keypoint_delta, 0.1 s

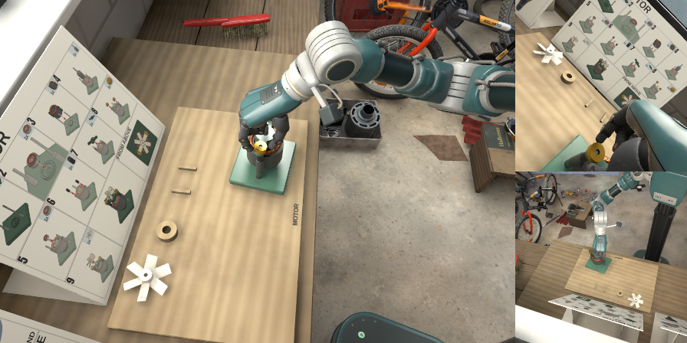R 21 583 458, 0 100 0, -100 0 -9, 16, tips 15 25 124, 16 68 126, 6 45 69, -10 41 62, -22 41 57. Camera 721, 2 83 56, 100 -3 0

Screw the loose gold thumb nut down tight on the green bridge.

R500500500495500500505500501t486505500i513495500m500500500r500500500l500500500
